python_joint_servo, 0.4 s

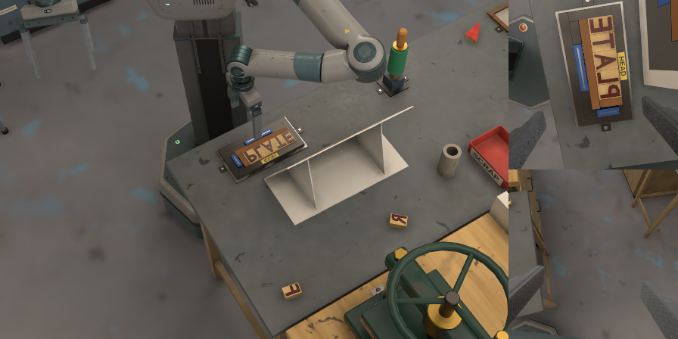R joints -9 129 34 135 -75 56 -124, 489 -278 1400, 52 9 -85, 17 -98 0, 128. L joints 81 40 -103 141 -110 83 44, 373 157 1027, 0 -1 -100, 86 52 0, 128. Torso joints 883. Base. Camera 1621 287 2682, -54 -5 -84, -2 100 -5
right.servo_j([-0.151, 2.251, 0.596, 2.360, -1.305, 0.980, -2.159])
right.gripper.move(0.128)
left.servo_j([1.410, 0.698, -1.802, 2.460, -1.916, 1.456, 0.767])
left.gripper.move(0.128)
torso.move(0.883)
base.move(0.000, 0.000, 0.000)

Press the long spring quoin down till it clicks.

finish()
